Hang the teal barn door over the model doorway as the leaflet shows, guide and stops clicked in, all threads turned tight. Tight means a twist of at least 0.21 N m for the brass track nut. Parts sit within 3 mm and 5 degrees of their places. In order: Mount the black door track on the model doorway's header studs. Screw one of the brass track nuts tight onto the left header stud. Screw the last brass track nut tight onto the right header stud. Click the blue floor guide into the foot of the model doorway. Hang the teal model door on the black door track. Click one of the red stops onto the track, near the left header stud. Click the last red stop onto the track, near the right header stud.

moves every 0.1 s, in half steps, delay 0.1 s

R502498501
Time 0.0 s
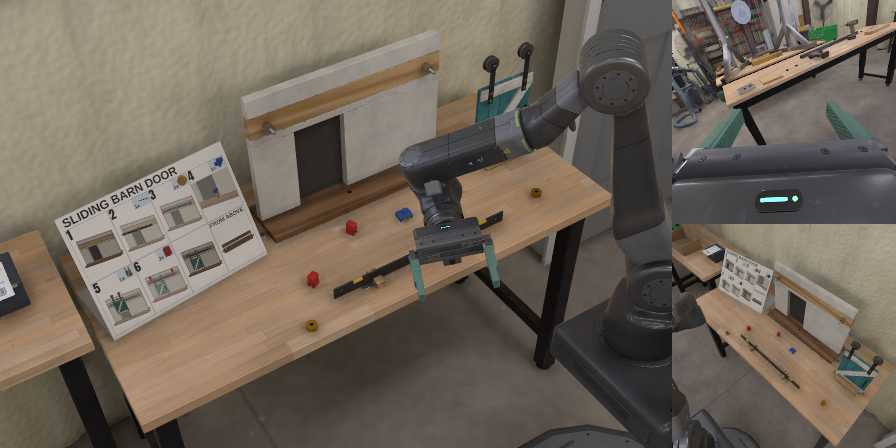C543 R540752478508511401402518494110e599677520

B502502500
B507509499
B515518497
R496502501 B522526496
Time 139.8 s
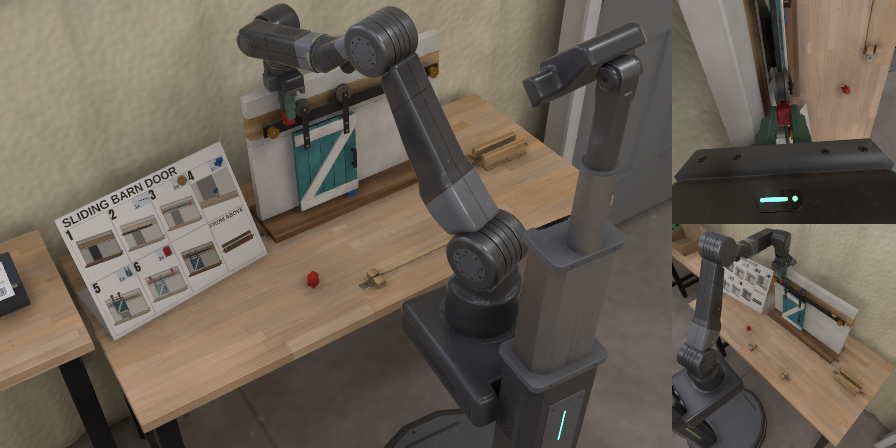C543 R460779645501600502551501414017e512692574

R494510493
R497512497
R501510498
R501514498
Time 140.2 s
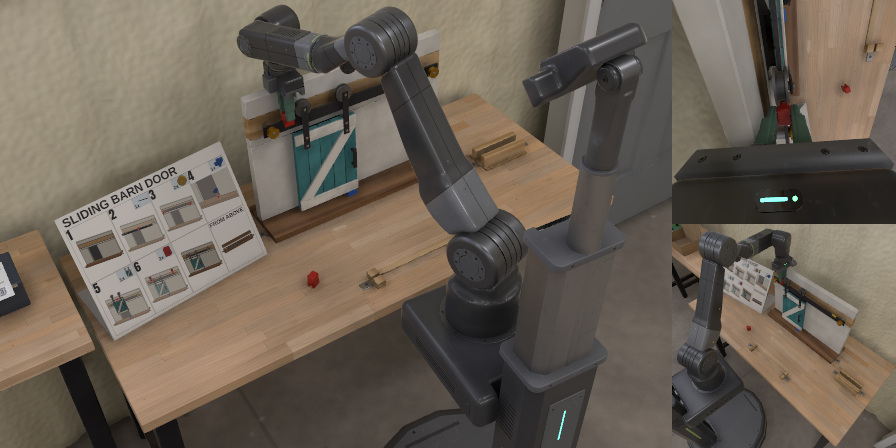C543 R460780645500600501551501414017e512692574

R501518498
R501520498
R501524498
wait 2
R501518498
R501510498
R501502498
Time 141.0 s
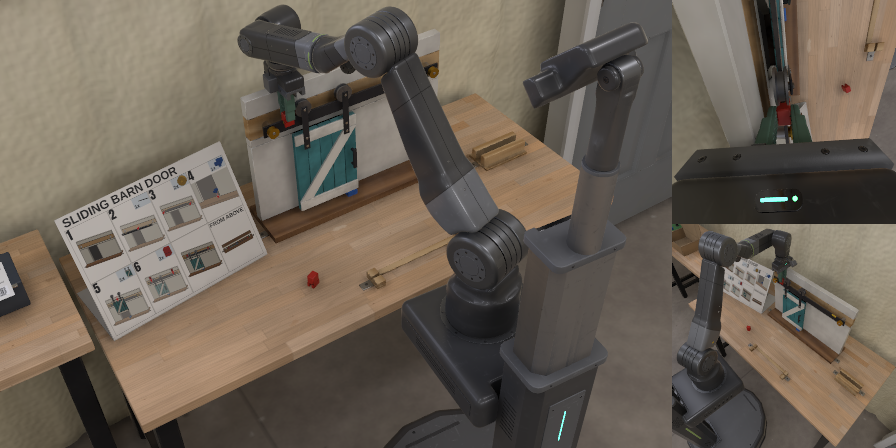C543 R460780645500600501551501414017e512692574

R501496498
hold
hold
R501498498499500498510
R503498497499500498503
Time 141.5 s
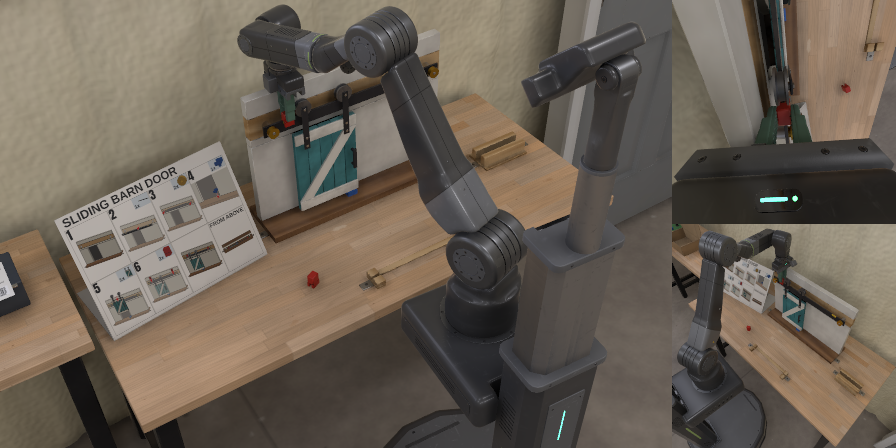C543 R460780645500600501551500414017e512692574

R503500497
R499500504502500499500
hold
hold
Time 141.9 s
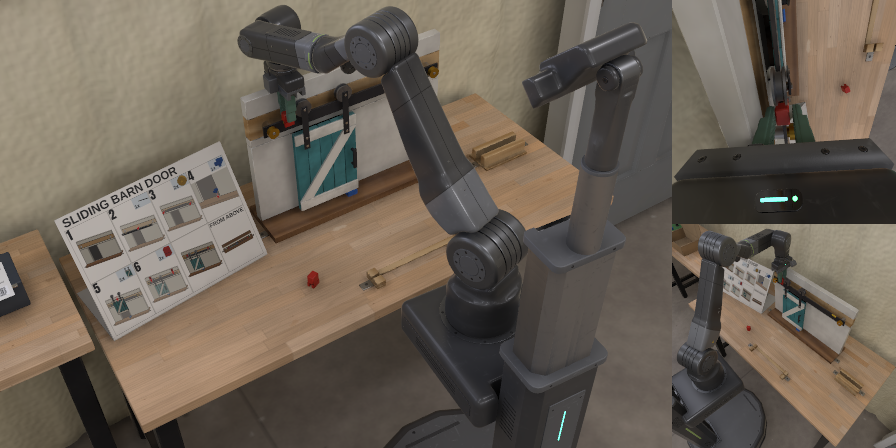C543 R460780645500600501551501414020e512692574

hold
hold
R503472497
R506450492
R516456475
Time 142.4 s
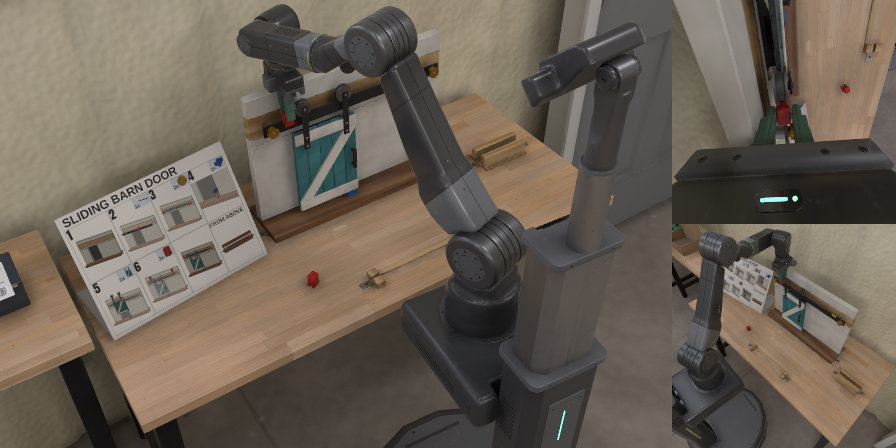C543 R460778645501600501551500414020e513692573

R526478456501502502522
R525508446504512509500
R522538443511524518500
R516564442513534526500
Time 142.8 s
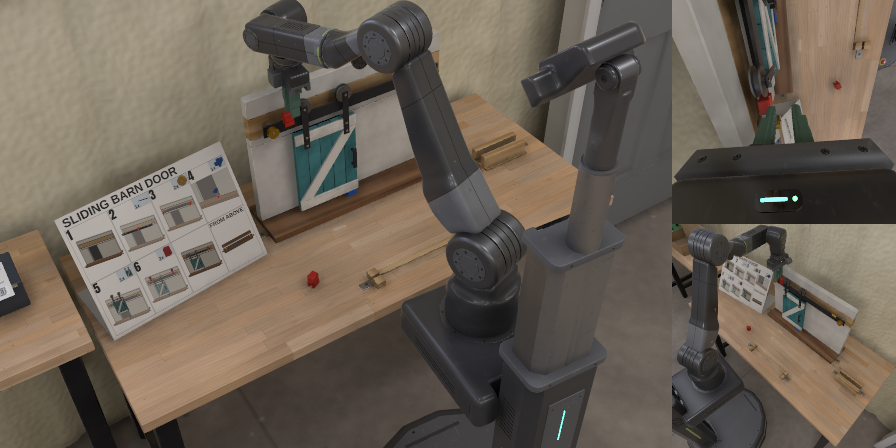C543 R464774637498600503547503412020e519685566

R514578441512540532500
R513582439509542535500
R513582439507542535500
R513582439505540536500
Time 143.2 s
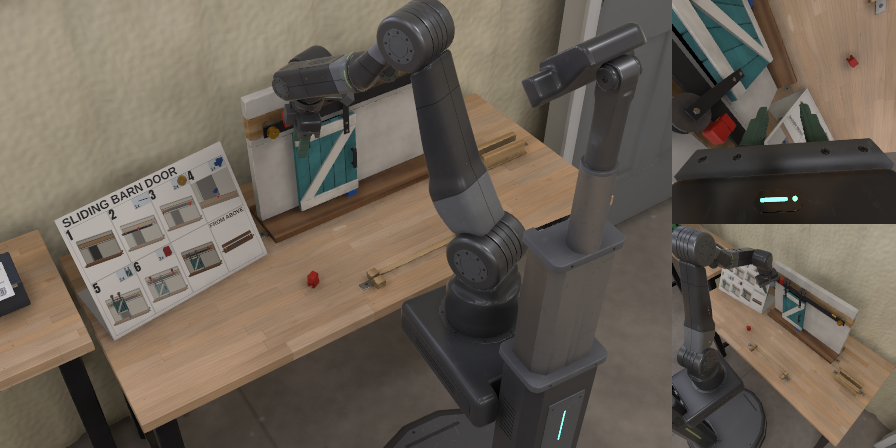C543 R467790624478596515517519403042e527679556

R513582437503538536500
R515580438499538535500
R515580438497536536500
R515580438498532532500
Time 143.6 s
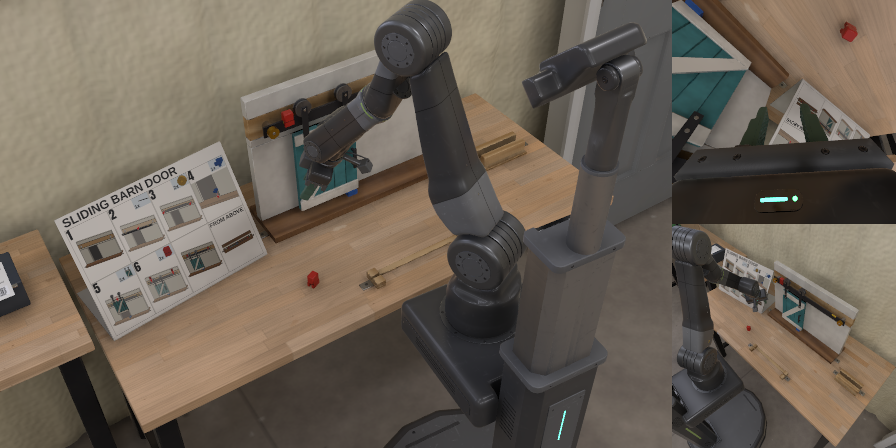C543 R470809610459587527482521404042e524680554

R515580438497530528500
R514580436496528526500
R514580436496522524500
R516574442495516522500
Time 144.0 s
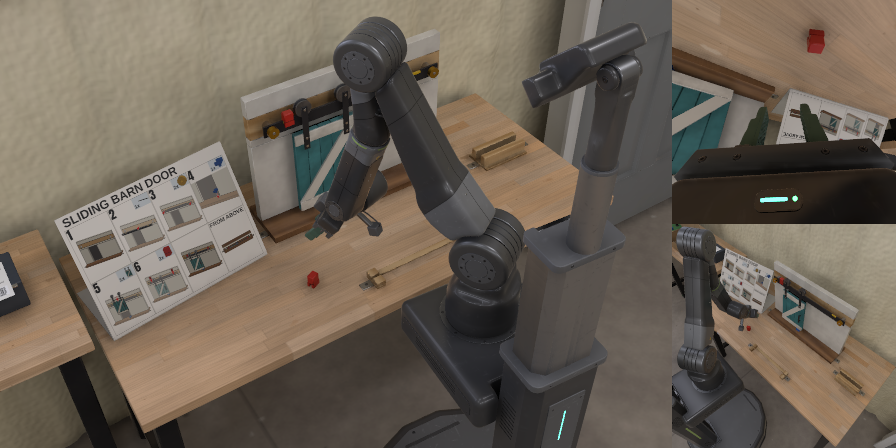C543 R473828596449578536456511411042e503690557

R514566449496512517500
R510552460498508515500
R509534471497504511500
R507516486
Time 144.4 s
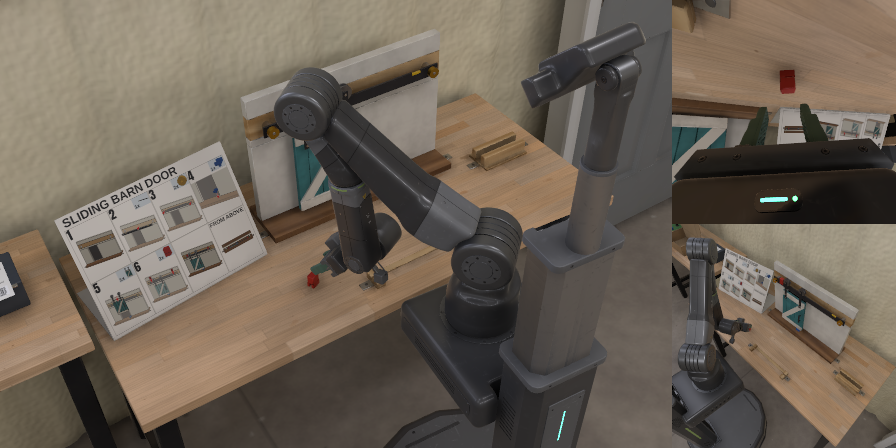C543 R476842585442572539446502416042e477714556

hold
hold
hold
R500500500
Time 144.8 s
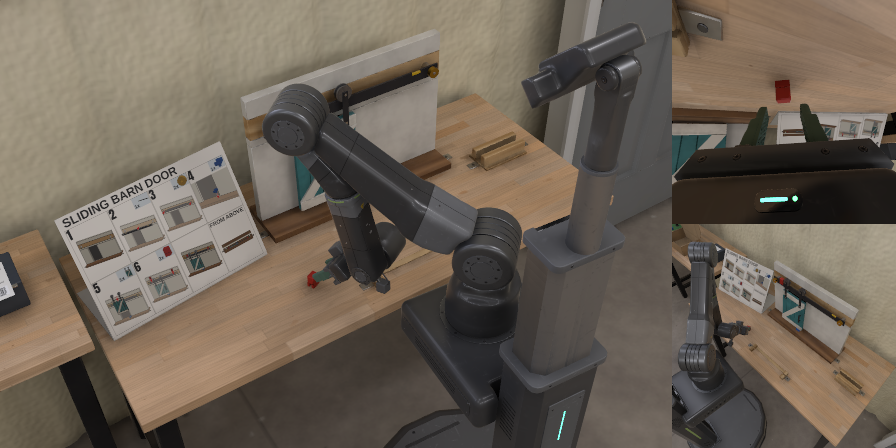C543 R477845583441571539445500416042e473719555

R498502501
R489512507
R481524515501498502500
R477530516500496500500
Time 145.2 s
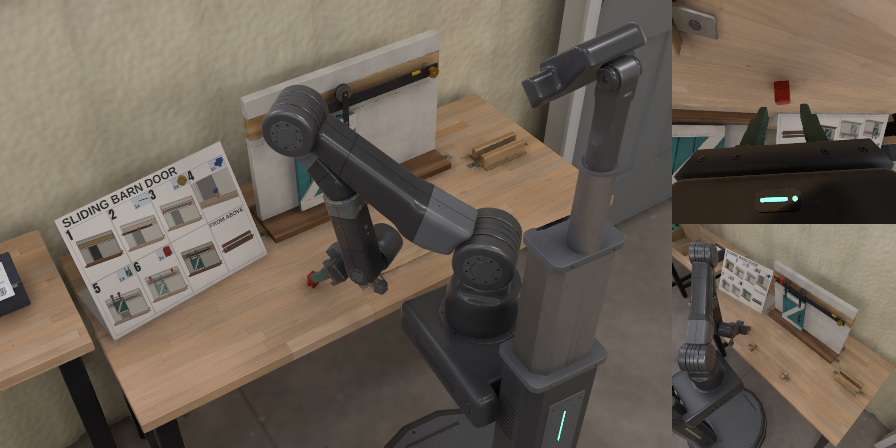C543 R475847584441571539445500416042e473720555

R479528516500496500500
R483522513
R486518510
R493510506
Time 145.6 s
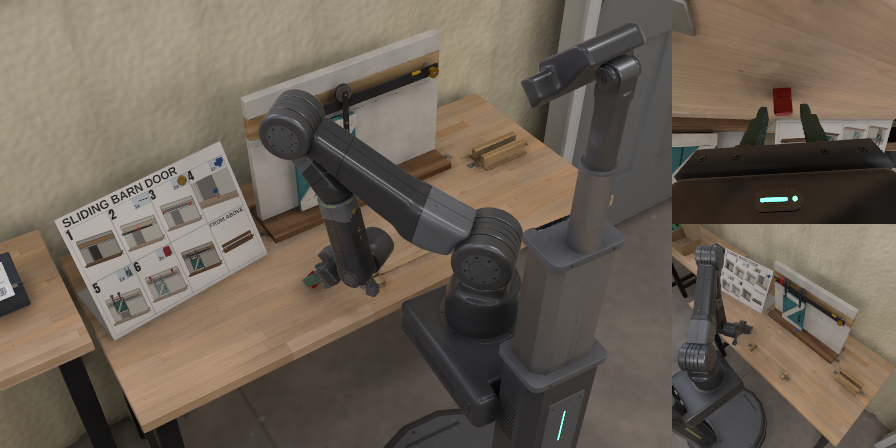C543 R470853587440570537447500415042e471725560

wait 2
R502498499500500500460
R502498499500500500460
R502498499500500500460
hold
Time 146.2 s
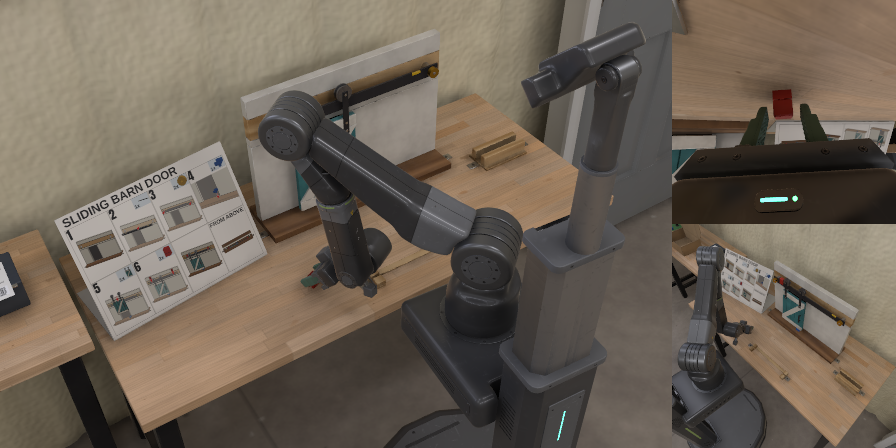C543 R469854588440571537447500415042e470726561

hold
hold
hold
R502498499500500500469
hold
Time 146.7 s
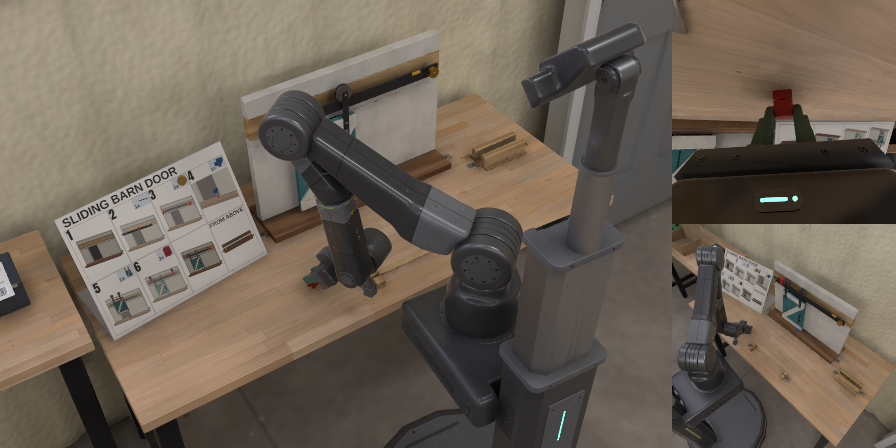C543 R469854588440571537447500415023e471726561

hold
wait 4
R505472505499502502500
R512446513495504503500
R530438536488510509500
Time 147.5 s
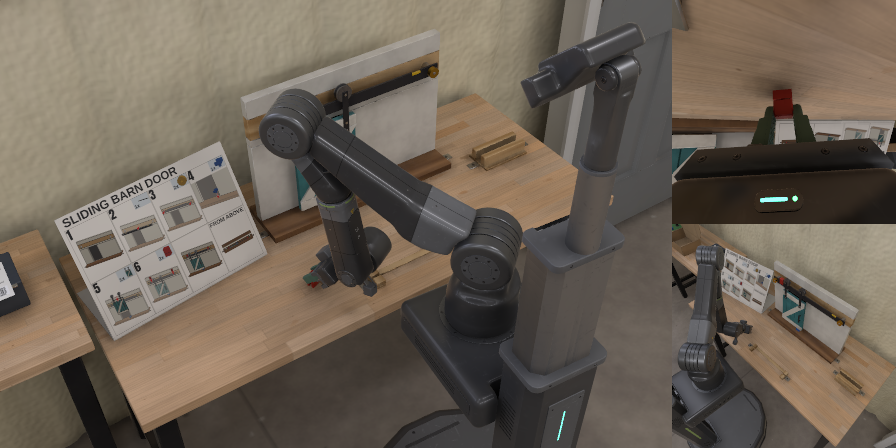C543 R469851588440571537447499415023e472723561

R544438557481516515500
R552436571478520518500
R555432577478522518500
R558432580480522520500
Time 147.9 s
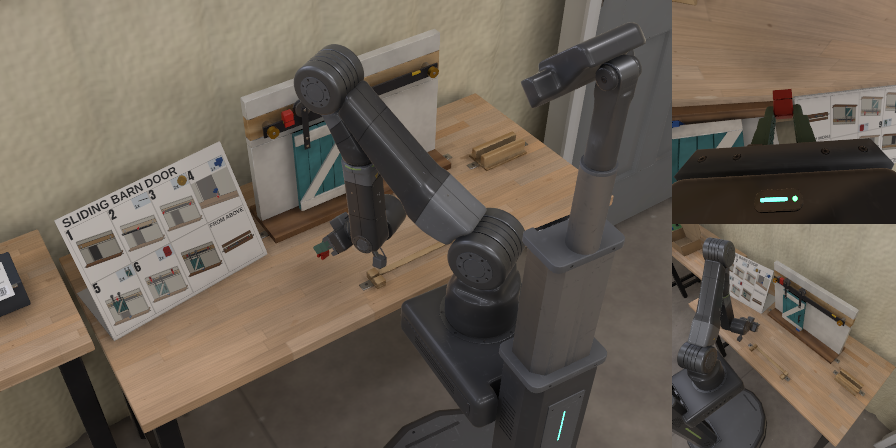C543 R478838600437569535439483423023e492708575

R558432580485520521500
R556432580489518520500
R556432580492516517500
R558432580495514512500
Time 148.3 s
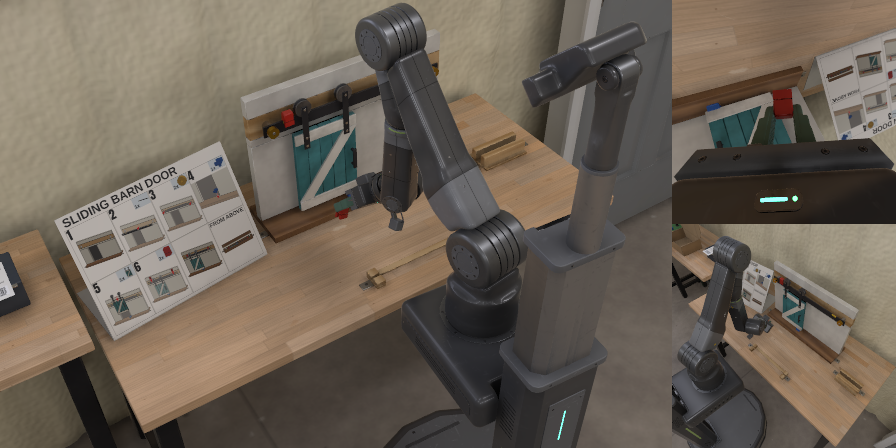C543 R490823618433564536431464437023e520694585

R556432579498512509500
R556434579502510506500
R558434580503508503500
R558434580506506500500
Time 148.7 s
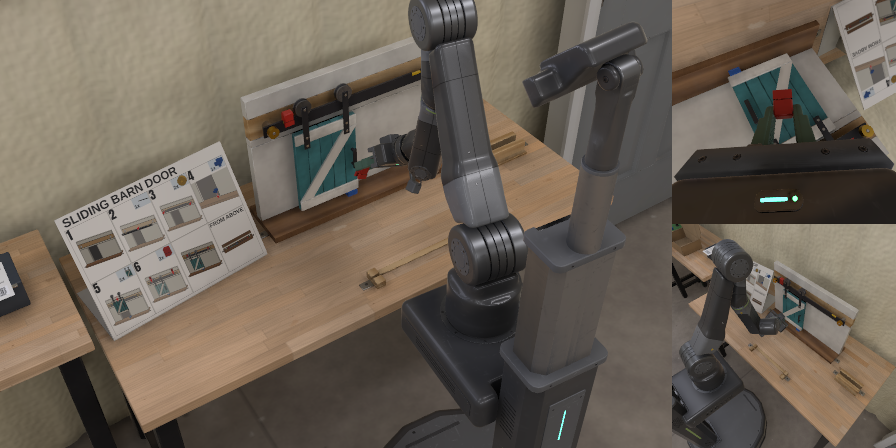C543 R503808636432560541429458444023e542686583

R558434580507506496500
R558434580508506492500
R558436580509504487500
R558436580511504485500
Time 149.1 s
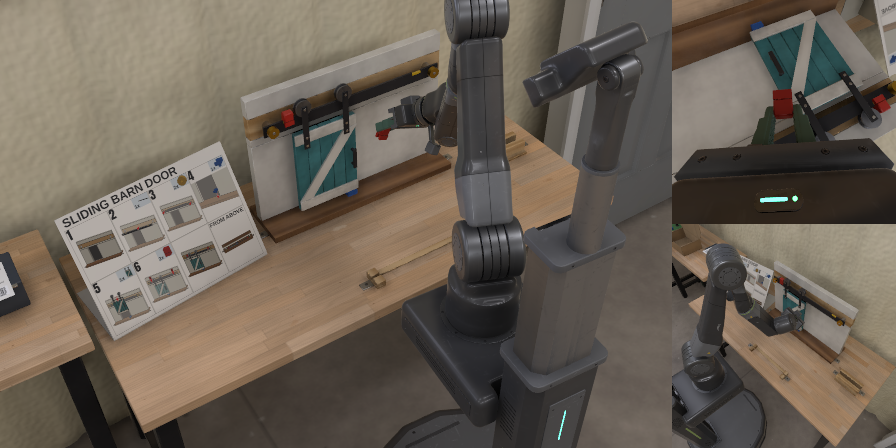C543 R516793654436560547425463446023e555682578

R560436579510506483500
R560436579511508479500
R558438580512508476500
R550448582512506476500
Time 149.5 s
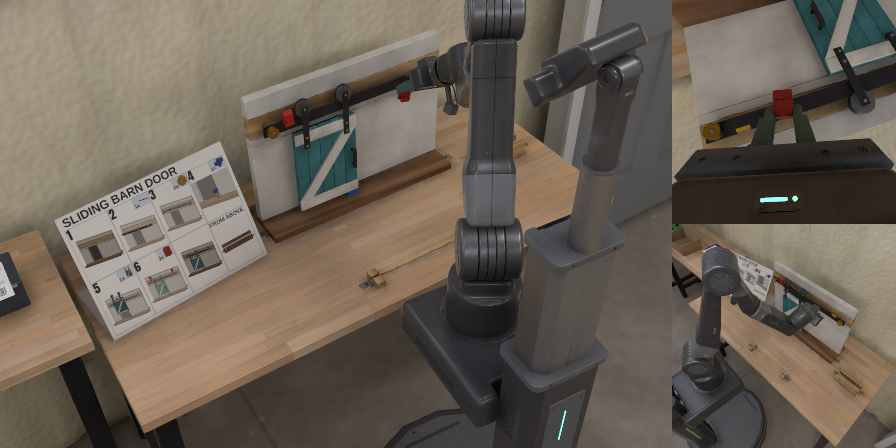C543 R530779673447565555418478447023e561680574

R536462582510506475500
R513486565505502478500
R492504541502498485500
R490508519502498491500
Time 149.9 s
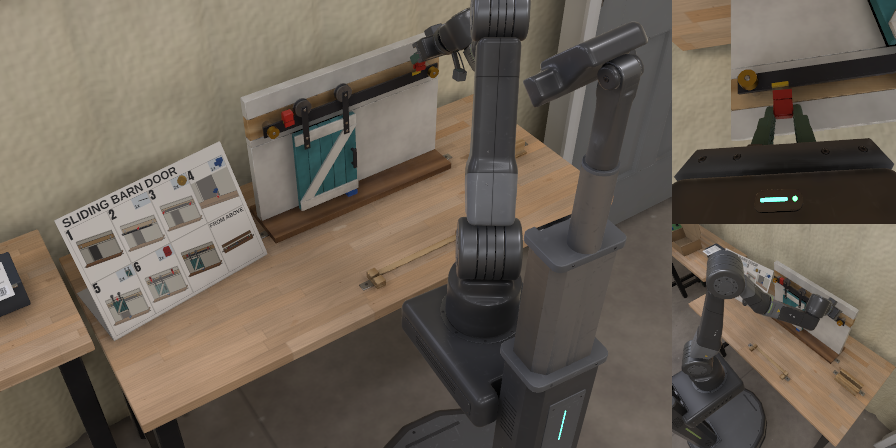C543 R538771690461569561414496449023e563682578

hold
hold
R499498496
hold
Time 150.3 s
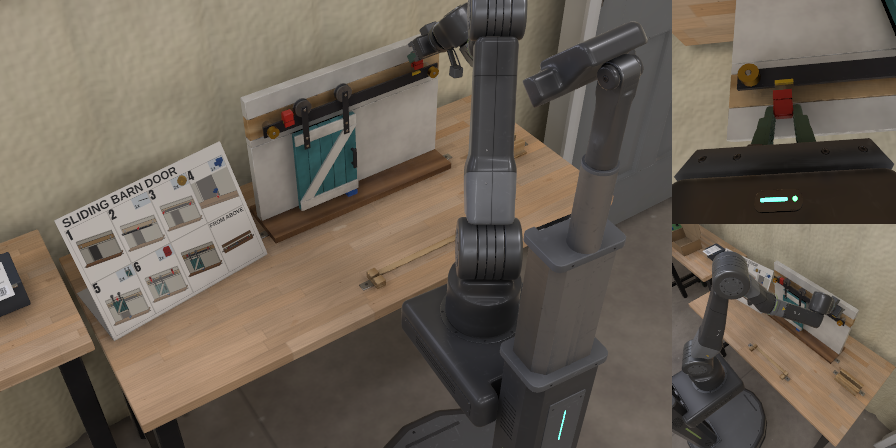C543 R537773693463570561414500448023e563683580

R497500497
R497498495
hold
R499498496
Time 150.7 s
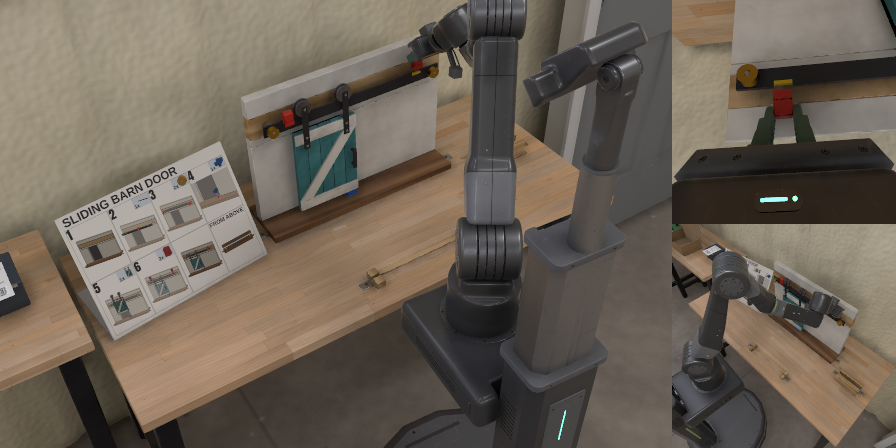C543 R536773693463570561414500448023e563683580

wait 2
R499504498498500501500
R500510500498502499500
R500514500
R498514499
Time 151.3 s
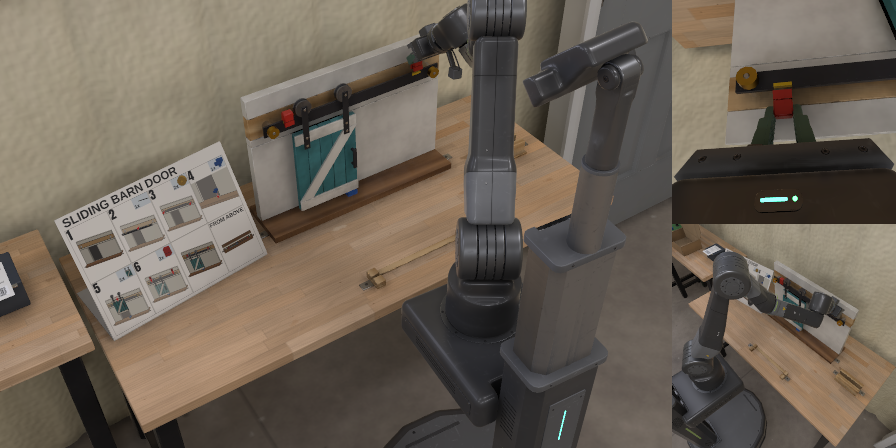C543 R536774693464571560414500449023e563683581

R499514498
R499512498
R499512496
R499510496
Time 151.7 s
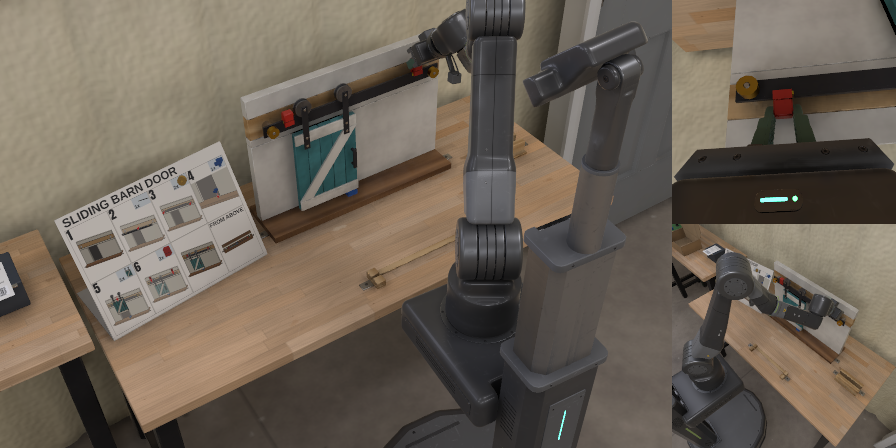C543 R536778693464571560414500449023e562684583

R497508497
R495508495
R492508494
R490508492
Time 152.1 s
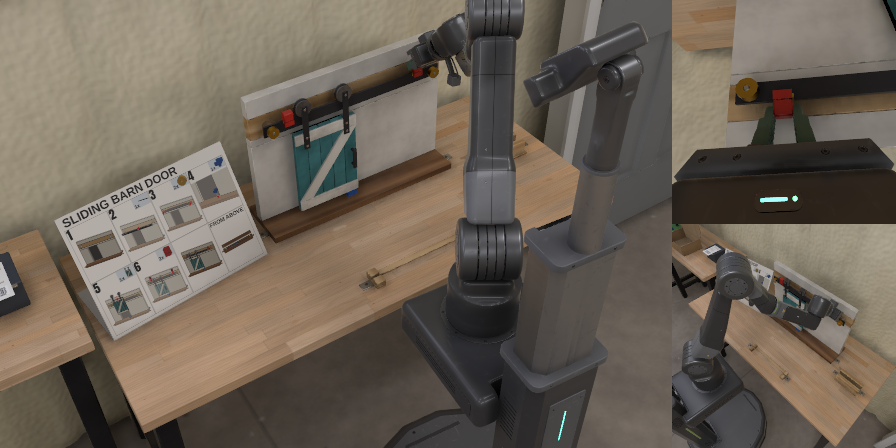C543 R536778693465571561414501449023e562684583

R493510496
R499508498
R499512498
R499518498
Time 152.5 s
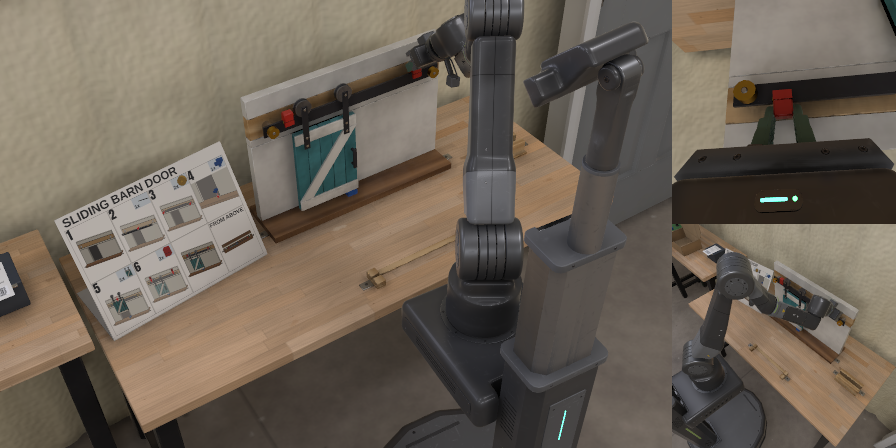C543 R536779693464571561414500449023e562685583

R499520498
R498522499
hold
hold
R498516499
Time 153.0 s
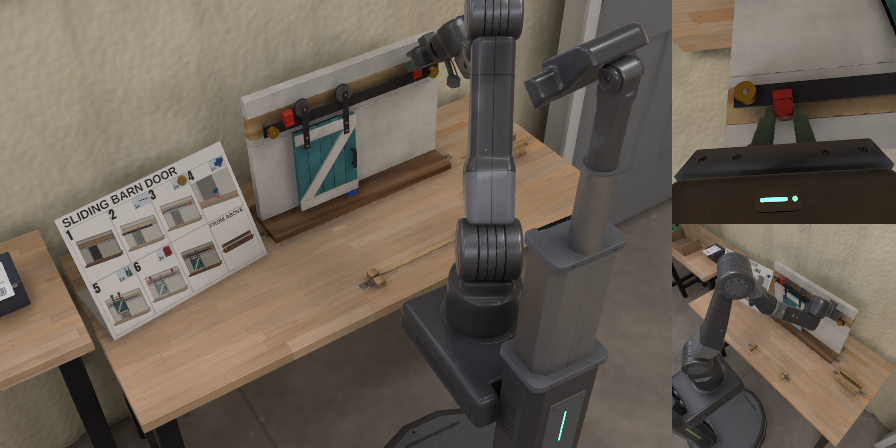C543 R536779693464570561414500449023e562685584

R498508499
R498502499
R498496499
R499494498
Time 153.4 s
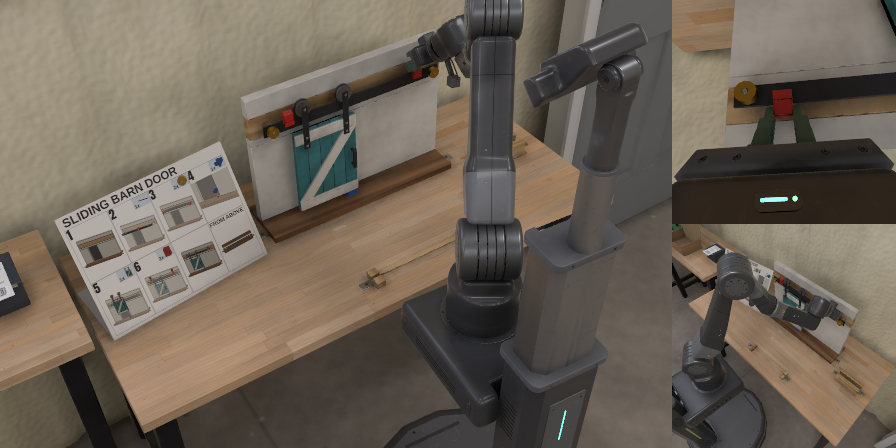C543 R536779693464571561414500449023e562685584

hold
hold
R499496498500500500511
R499498498
hold
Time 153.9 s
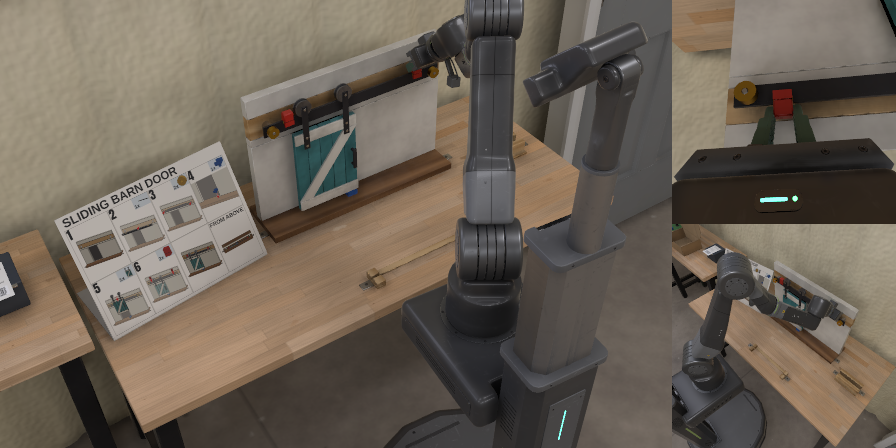C543 R536779693464571561414500449023e562685583

hold
hold
R499500496
hold
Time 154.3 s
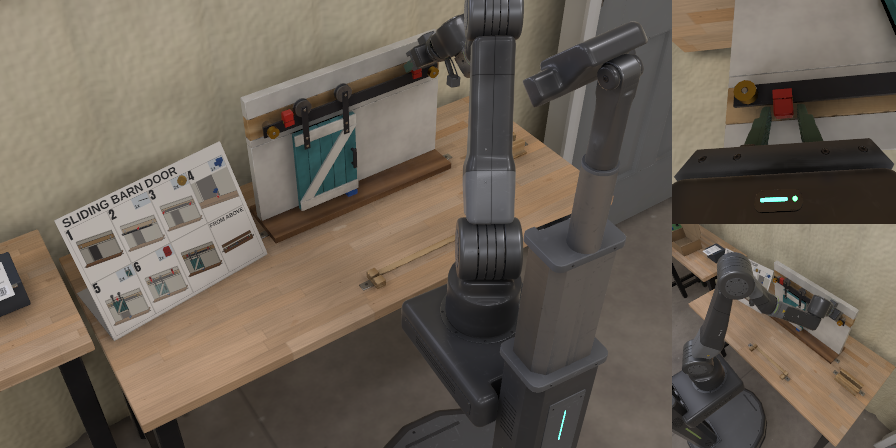C543 R536779693464571561414500449034e562685584

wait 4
R501498498
hold
hold
hold
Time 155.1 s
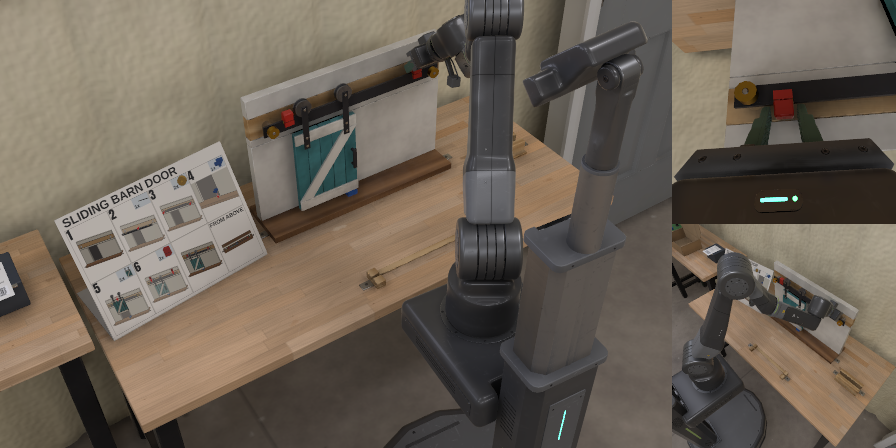C543 R536779693464571561414500449034e562685584

R509478479
R520462460500500500516
R532460440
R542470429
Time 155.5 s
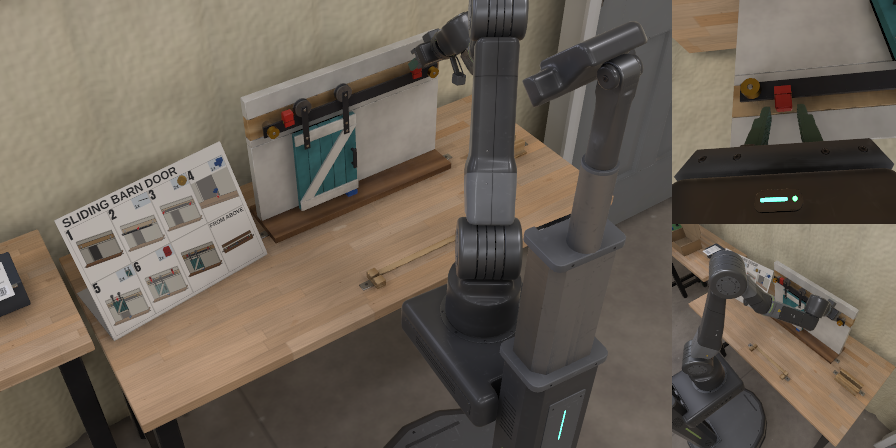C543 R539774687464571561414500449038e563682578

R545478420
R547484418
R538488432
R527492454
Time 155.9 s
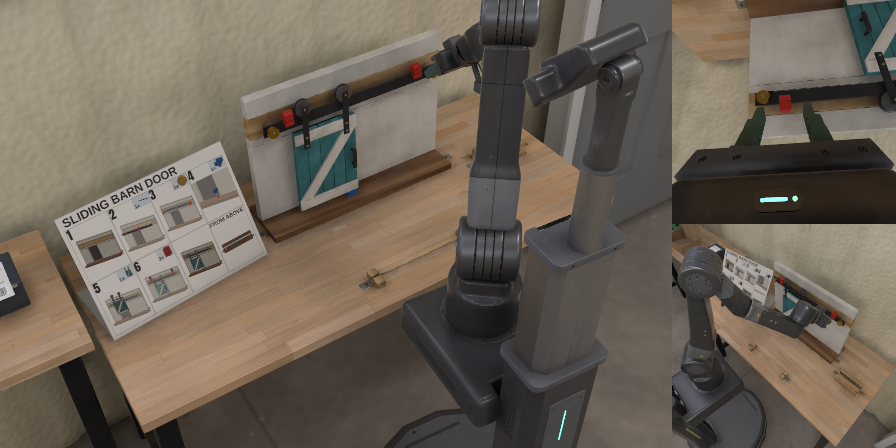C543 R549769670464571561414500449050e565676563

R512496476
hold
hold
hold
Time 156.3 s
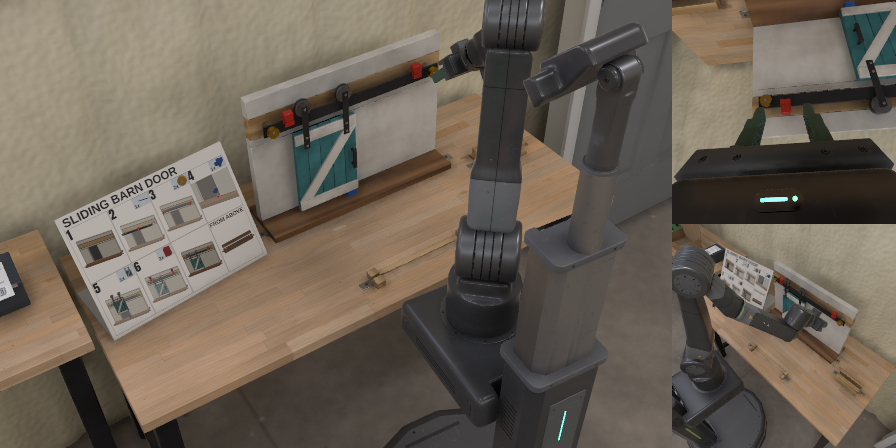C543 R552769666464571561414500449050e566674557

hold
hold
hold
R500500500
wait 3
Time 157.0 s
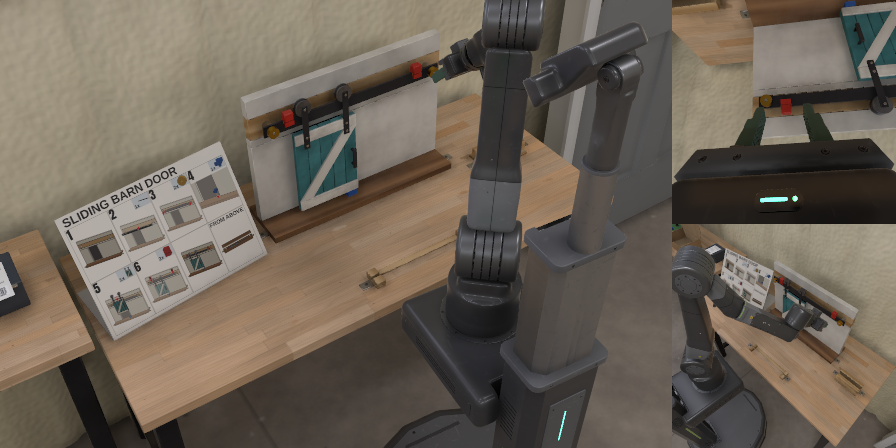C543 R552769666464571561414500449050e566674558

hold
hold
hold
hold
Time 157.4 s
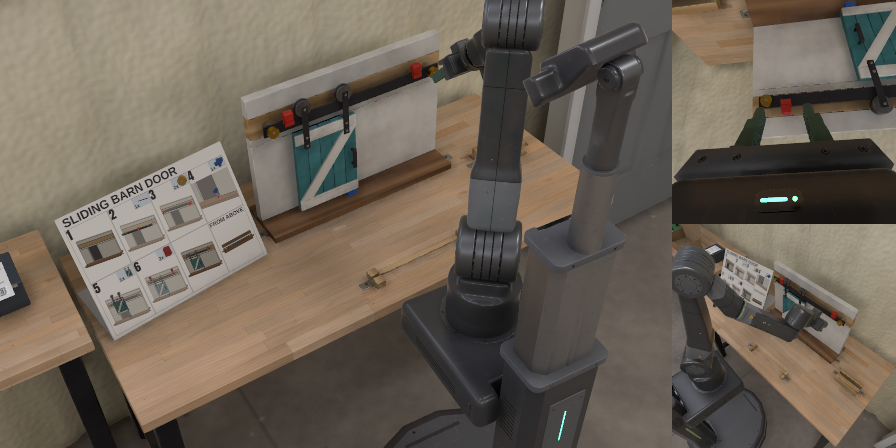C543 R552769666464571561414500449050e566674558

hold
hold
hold
hold
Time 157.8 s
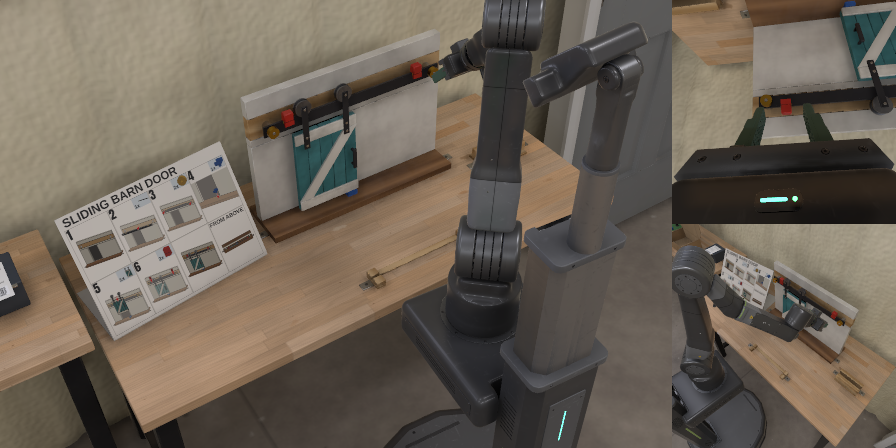C543 R552769666464571561414500449050e566674558

done
